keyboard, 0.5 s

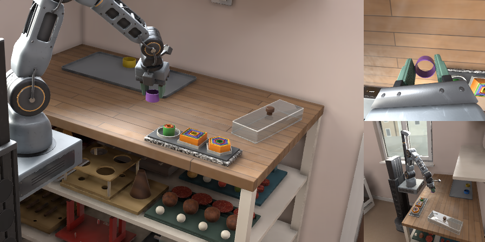R -41 725 1777, 8 95 31, 96 1 -28, 44. Base. Camera 827, 3 42 91, 100 -7 0

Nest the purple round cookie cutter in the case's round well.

> d42 f3 s101 x6
